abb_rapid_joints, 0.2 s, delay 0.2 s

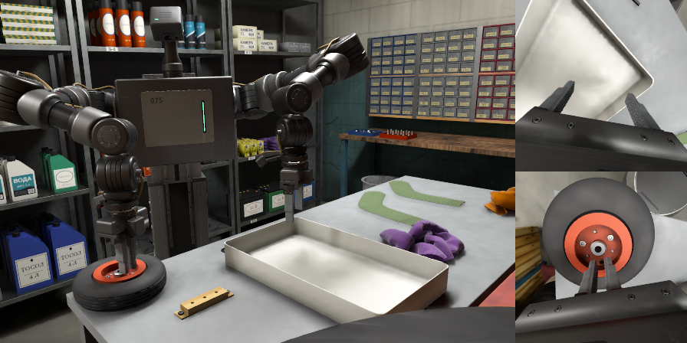R joints 100 21 -115 98 -68 6 116, 531 -178 66, 0 -1 -100, -76 65 -1, 14. L joints 115 32 -126 118 -61 9 -134, 468 245 119, 0 0 -100, -81 59 0, 93. Torso joints 698. Base. Camera 1403 -138 460, -93 28 -23, 30 95 -3
T_ROB_R: MoveAbsJ [100.2,21.4,-114.8,97.8,-68.2,6.4,116.4], vmax, fine, tool0;
T_ROB_R: g_MoveTo 14.0;
T_ROB_L: MoveAbsJ [115.1,31.8,-125.5,118.3,-61.3,9.0,-133.8], vmax, fine, tool0;
T_ROB_L: g_MoveTo 93.1;
Set_torso [698.1];
Set_base [0.0,0.0,0.0];

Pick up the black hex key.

T_ROB_R: MoveAbsJ [104.6,21.5,-115.5,99.7,-68.3,10.2,109.1], vmax, fine, tool0;
T_ROB_L: MoveAbsJ [113.8,29.5,-123.1,122.8,-61.7,6.7,-113.8], vmax, fine, tool0;
T_ROB_L: g_MoveTo 31.5;
Set_torso [696.3];
